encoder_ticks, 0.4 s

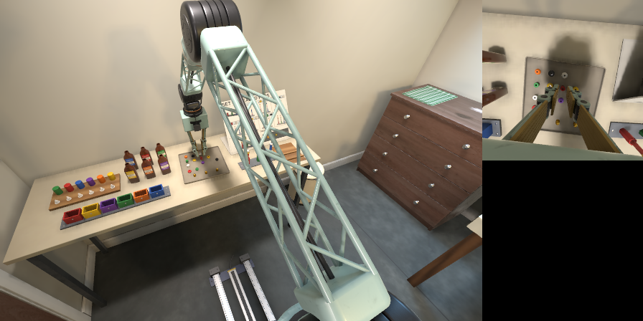R joints -3 58 76 0 46 5, 976 41 63, 0 0 -100, -5 -100 0, 23. Torso joints 146. Camera 57 178 803, 69 -28 -67, -38 -92 0
2018,2713,2908,2043,2571,2110,23,146

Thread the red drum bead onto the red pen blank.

2019,2730,2910,2046,2551,2107,23,146
